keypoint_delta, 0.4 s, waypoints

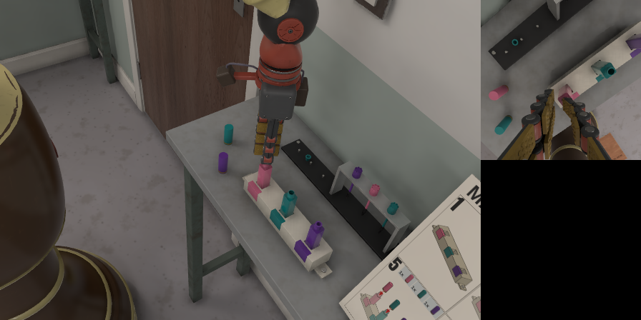R 89 617 553, 1 100 -1, -3 -1 -100, 18. Base. Camera 729, 5 76 65, 100 -7 0

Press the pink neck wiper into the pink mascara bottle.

R502494501497500499497501508 B500500500
